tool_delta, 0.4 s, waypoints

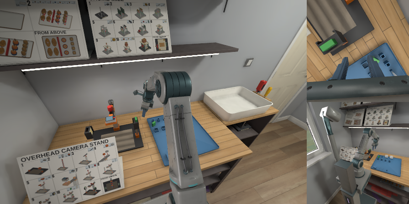R -63 566 642, -20 98 4, 20 0 98, 44. Base. Camera 775, 0 59 81, 100 0 0

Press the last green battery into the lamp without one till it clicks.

R440563572490494553503 B500500500
